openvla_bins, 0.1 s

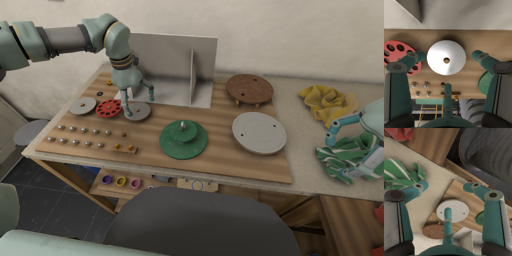R 332 61 354, 0 64 77, -99 -11 9, 75, tips 0 -51 147, 37 21 147, -37 21 147. L -211 -96 628, 0 64 77, 93 -29 24, 99, tips 0 60 147, 48 -28 147, -49 -28 147. Base. Head 8 50. Camera 1357, 0 -64 -77

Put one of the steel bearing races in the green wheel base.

128 128 128 128 128 128 98 128 131 128 125 127 128 131 127 128 128 132 132 128 128 128 201 128 128 128 128 128 128 128 128 128 128 128 128 128 128
